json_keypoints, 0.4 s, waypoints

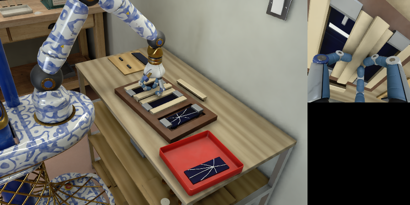R 479 -89 881, -1 1 -100, -1 100 1, 25, tips 0 -26 133, 12 13 130, -13 13 130. Base. Camera -147 -930 1592, 48 64 -59, 81 -58 3
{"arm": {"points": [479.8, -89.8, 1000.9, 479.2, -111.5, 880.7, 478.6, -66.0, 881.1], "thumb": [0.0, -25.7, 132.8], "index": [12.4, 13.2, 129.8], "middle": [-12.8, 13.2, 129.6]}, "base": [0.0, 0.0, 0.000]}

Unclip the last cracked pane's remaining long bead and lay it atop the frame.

{"arm": {"points": [479.8, -90.2, 998.9, 479.1, -112.2, 878.7, 478.5, -66.1, 879.1], "thumb": [0.0, -27.0, 132.8], "index": [13.5, 13.1, 129.6], "middle": [-13.7, 13.1, 129.5]}}
